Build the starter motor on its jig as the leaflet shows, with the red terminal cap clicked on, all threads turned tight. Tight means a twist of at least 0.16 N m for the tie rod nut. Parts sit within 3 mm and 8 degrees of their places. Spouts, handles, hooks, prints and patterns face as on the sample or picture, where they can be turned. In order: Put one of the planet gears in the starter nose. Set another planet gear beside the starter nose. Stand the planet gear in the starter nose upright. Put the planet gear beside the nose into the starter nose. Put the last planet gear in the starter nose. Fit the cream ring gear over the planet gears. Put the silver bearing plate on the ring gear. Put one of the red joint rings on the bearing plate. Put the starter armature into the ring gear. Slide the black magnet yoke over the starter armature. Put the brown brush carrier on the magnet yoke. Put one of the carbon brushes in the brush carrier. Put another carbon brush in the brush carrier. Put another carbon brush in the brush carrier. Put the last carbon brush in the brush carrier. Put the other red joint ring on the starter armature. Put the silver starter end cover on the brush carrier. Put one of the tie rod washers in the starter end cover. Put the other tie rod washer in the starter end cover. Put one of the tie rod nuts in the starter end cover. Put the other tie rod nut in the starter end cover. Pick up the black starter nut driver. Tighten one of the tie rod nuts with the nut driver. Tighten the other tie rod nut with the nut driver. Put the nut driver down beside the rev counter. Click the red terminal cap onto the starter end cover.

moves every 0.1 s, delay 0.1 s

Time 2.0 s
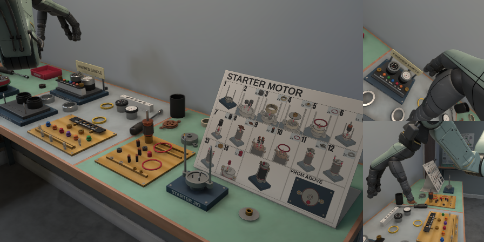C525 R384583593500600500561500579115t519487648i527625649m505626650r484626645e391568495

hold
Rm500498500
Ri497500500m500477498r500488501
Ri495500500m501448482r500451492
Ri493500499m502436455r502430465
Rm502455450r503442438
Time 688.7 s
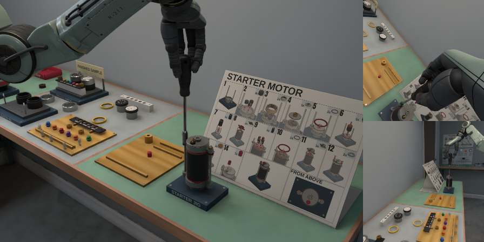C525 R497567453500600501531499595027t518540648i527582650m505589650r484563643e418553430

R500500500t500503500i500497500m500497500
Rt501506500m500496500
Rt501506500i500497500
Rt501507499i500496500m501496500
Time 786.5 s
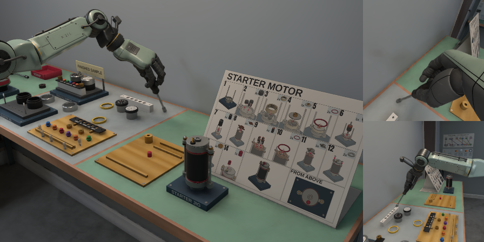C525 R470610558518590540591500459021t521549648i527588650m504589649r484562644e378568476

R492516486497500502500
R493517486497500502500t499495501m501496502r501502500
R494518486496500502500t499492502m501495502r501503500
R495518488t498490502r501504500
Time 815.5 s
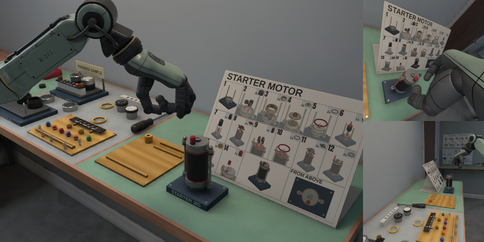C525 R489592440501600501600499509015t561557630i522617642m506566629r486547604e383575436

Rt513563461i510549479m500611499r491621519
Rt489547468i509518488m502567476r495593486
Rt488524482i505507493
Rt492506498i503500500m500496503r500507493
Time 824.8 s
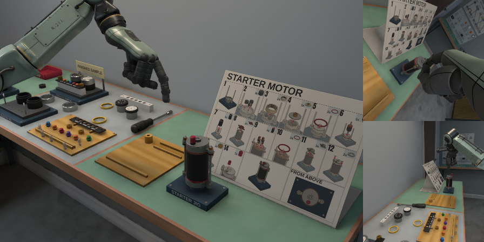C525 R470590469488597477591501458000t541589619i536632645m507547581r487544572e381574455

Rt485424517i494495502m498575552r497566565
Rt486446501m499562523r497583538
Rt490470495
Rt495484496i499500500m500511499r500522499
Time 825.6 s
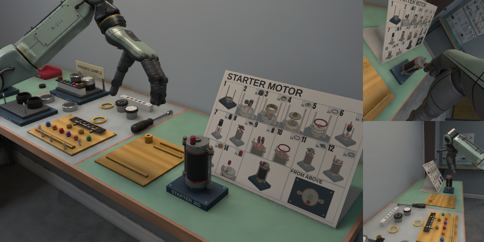C525 R470590469488597477591501458115t520487648i527625649m505625649r483626646e381574455

hold
hold
hold
hold
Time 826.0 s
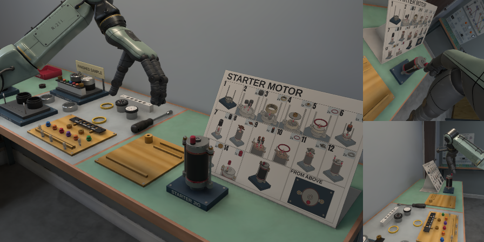C525 R470590469488597477591501458115t520487647i527625649m505626649r483626645e381574455

hold
hold
hold
hold
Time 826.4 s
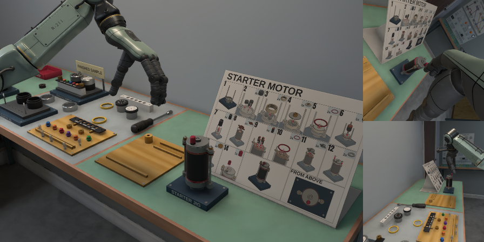C525 R470590469488597477591501458115t520487647i527625649m505626649r483626645e381574455

done
